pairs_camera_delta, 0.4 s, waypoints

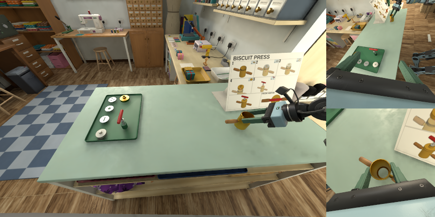R 387 38 497, -48 18 86, 70 -51 50, 54. L -369 12 207, 74 8 67, 22 91 -36, 110. Base. Camera 471, 0 -70 -71

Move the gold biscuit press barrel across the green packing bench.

R: position x=-162 y=-11 z=-12 rotation rx=+0.2 ry=-3.3 rz=-3.1 grip=-11 | L: position x=+0 y=+0 z=+0 | base forward=+0 left=+0 turn_left=+0.0
